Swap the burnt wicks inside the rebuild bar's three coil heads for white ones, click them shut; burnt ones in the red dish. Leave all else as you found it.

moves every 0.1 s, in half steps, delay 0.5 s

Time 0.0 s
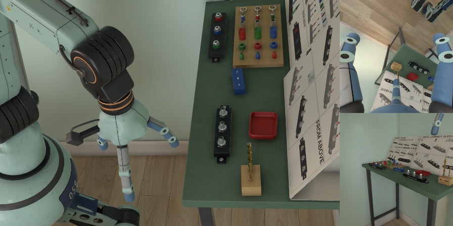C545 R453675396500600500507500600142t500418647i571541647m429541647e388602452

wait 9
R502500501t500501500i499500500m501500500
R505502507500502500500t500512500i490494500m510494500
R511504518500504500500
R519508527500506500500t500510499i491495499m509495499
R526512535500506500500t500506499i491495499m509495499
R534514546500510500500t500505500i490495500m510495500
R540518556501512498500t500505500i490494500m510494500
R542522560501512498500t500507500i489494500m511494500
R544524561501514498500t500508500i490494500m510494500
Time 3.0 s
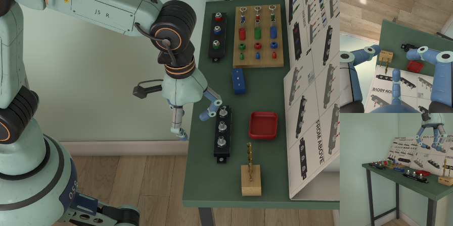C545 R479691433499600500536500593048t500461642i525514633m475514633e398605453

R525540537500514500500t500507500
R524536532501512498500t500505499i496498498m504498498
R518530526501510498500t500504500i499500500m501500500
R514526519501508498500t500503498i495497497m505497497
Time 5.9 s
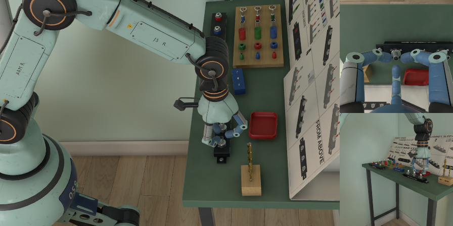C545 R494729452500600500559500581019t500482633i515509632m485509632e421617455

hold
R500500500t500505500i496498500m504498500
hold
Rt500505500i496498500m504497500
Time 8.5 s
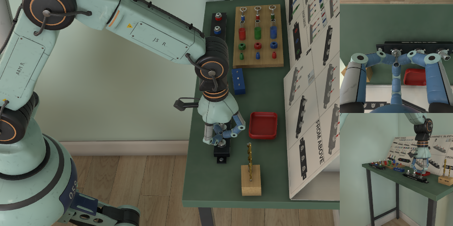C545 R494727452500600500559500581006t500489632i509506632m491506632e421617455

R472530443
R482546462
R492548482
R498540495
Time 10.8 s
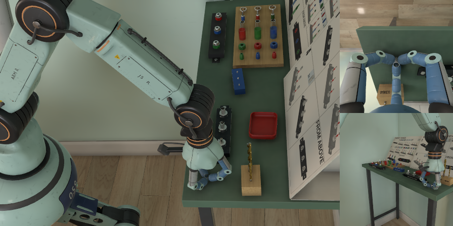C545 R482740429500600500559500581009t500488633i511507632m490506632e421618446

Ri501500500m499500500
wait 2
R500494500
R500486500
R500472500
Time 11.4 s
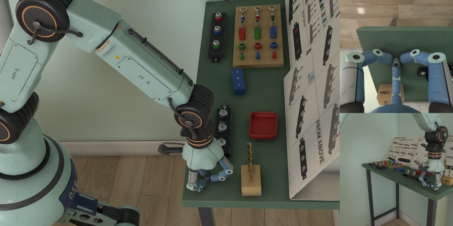C545 R482740429500600500559500581018t500483632i515509632m485508632e421618446

R500458500
R503448506
R508444518
R517450539
R528466561
R536486575
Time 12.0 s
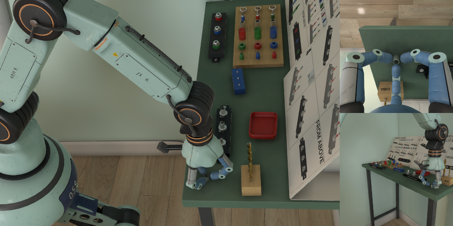C545 R483737429500600500559500581019t500483632i515509632m485508632e419616447

R539502579
R534512567
R522524547
R512530527
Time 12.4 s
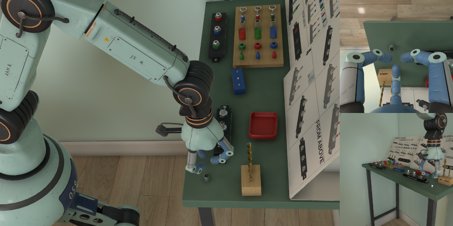C545 R484725433500600500559500581019t500483632i515509632m485508632e415613449

R505534512
R501528503
R500522500
R500512500
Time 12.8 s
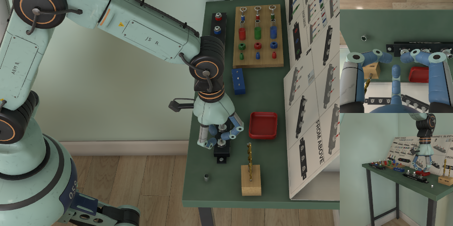C545 R492724448500600499559501581019t500483632i515509632m485508632e419615454

R500506500
hold
hold
Rt500505500i496498500m504498500
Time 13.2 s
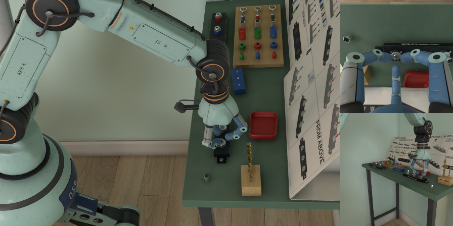C545 R494731452500600500559500581019t500483632i515509632m485508632e423618455

hold
Rt500505500i496498500m504498500
Rt500504500i496498500m504498500
Rt500504500i496498500m504498500
Rt500499500i496497500m504498500
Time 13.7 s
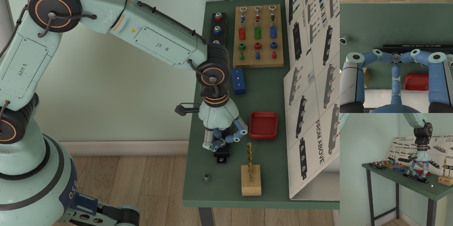C545 R494733452500600500559500581019t500483632i515509632m485508632e423619455

Ri496497500m504497500
Rt500504498i496497497m504498497
Rt500512493i487493488m513493488
Rt500517487i480489479m519489479
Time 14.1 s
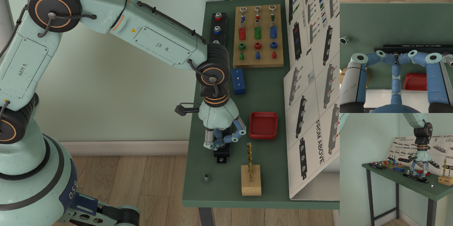C545 R494733452500600500559500581008t500489632i511506633m489506633e423619455

Rt500517486i479488478m520488478
hold
hold
R500494500
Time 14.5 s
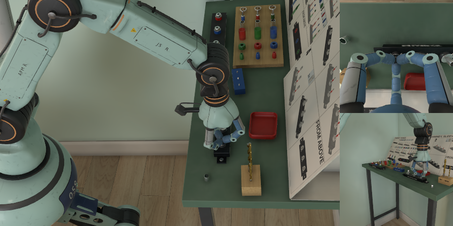C545 R494733452500600500559500581004t500489633i508504633m492504633e423619455

R500490500m520488479
R500490500
R500488500
R500480500
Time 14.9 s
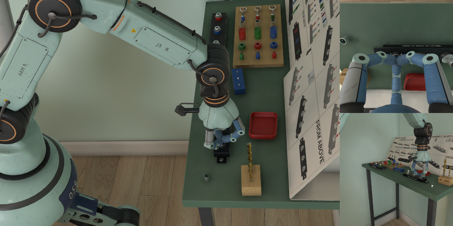C545 R494733452500600500559500581001t500491632i507505632m493505632e423619455

R498472499
R490472492
R481474480
R467482465
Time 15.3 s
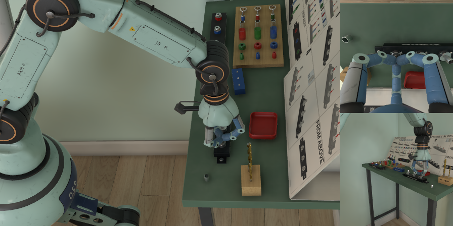C545 R494731452500600500559500581001t500491632i507505632m493505632e423618455

R455490454
R449504448
R449516448
R462532461
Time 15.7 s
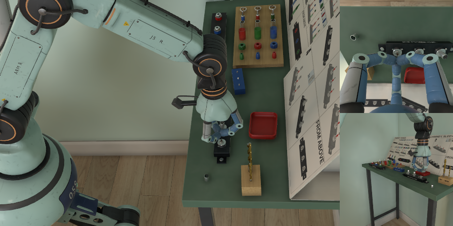C545 R492725451500600500559500581001t500491632i507505632m493505632e420616455

R477546476
R489550487
R497542496
R500524500
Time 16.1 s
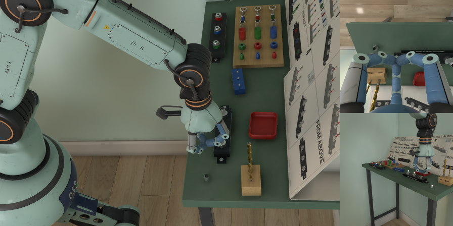C545 R483725441500600500559500581001t500491632i507505632m493505632e413612452

R499508502
hold
hold
R500512500
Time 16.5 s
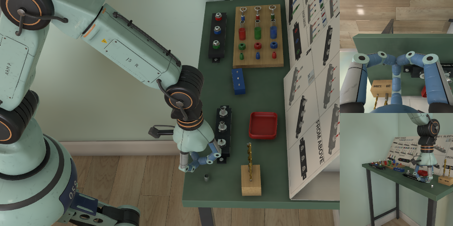C545 R478734436500600500559500581001t500491632i507505632m493505632e414612450

R500524500
R501522498
R500514500
Rt500517485i479488479m520489480
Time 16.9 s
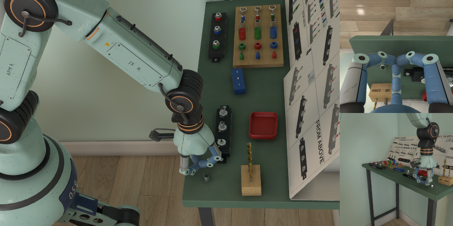C545 R478736436500600500559500581001t500491632i507505632m493504632e416614450

hold
hold
Rt500509493i488493490m511494491
Rt500500501i499500500m501500500
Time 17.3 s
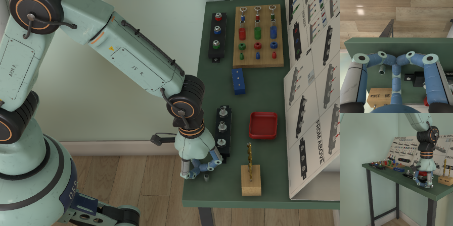C545 R478740436500600500559500581001t500491632i507505632m493504632e418615449

R500500500t500498500i502501500m498501500
Rt500496500i504502500m496502500
Rt500494500i506503500m495503500
Rt500494500i505502500m495502500
Rt500498500
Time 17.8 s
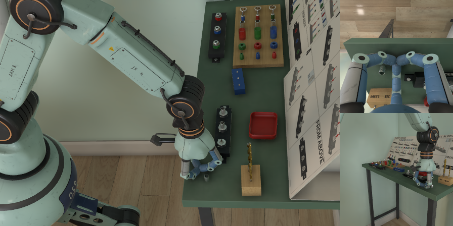C545 R478740436500600500559500581002t500491632i507505632m493505632e418615449

Ri501500500
hold
hold
hold
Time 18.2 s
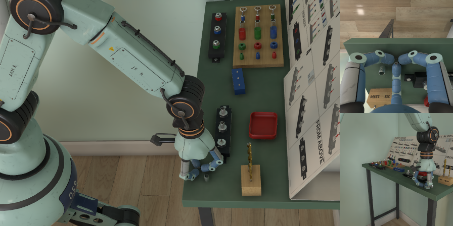C545 R478740436500600500559500581012t500485632i512508632m489507632e418615449

hold
R500496500
R500486500
R500472500
R500458500
R504450505
R511446513
R525452525
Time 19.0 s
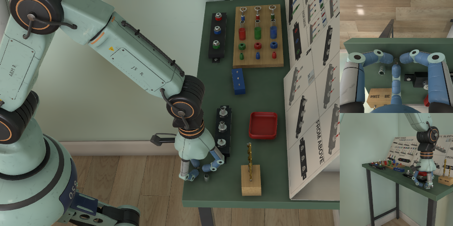C545 R478739436500600500559500581016t500485632i514508632m486508632e418615449

R539466540
R551484552
R553502553
R545514546
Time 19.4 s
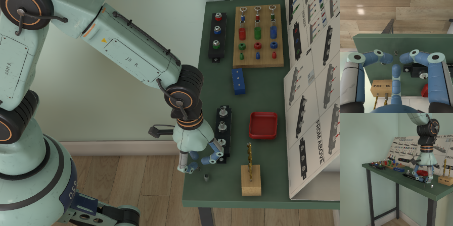C545 R478731437500600500559500581016t500485632i514508632m486508632e413612450

R533524532
R518528517
R508530507
R502526501
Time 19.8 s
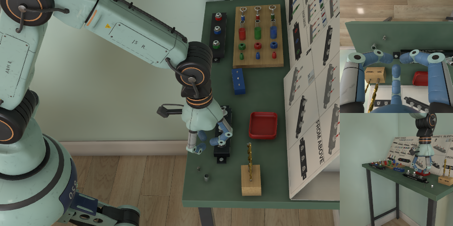C545 R486724445500600500559500581016t500485632i514508632m486508632e414612453

R498520499
R500510500
R500504500
hold
